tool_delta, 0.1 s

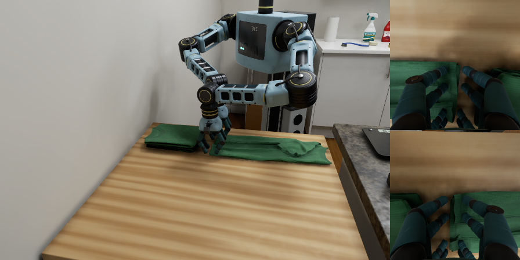R 87 555 1127, 5 100 -3, 98 -5 -22, 23, tips 19 -20 131, 19 20 131, -19 20 131, -19 -20 131. L 55 554 1013, 5 100 1, -98 5 22, 25, tips 19 20 131, 19 -21 131, -19 -20 131, -19 20 131. Base. Camera 1425, -1 43 90, 100 2 0

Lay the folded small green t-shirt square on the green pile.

R500500501500500500501t500500500i500500500m500500500r500500500 L500500502t500500500i500500500m500500500r500500500 B500500500
